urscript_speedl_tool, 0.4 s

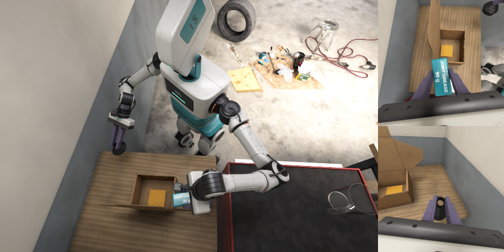R -416 840 351, -34 64 -69, -89 0 45, 24. L -36 740 77, -35 94 -4, -15 -1 99, 50. Base. Camera 1058, -2 88 48, 100 3 0

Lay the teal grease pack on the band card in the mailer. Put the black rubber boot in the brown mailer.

speedl(in_tool([0.000, 0.000, 0.000, 0.00, 0.00, 0.00]), a=5) # right
rq_move(215) # right
speedl(in_tool([0.041, 0.108, 0.201, 0.14, -0.01, -0.34]), a=5) # left
rq_move(164) # left
set_base([0.000, 0.000, 0.000])
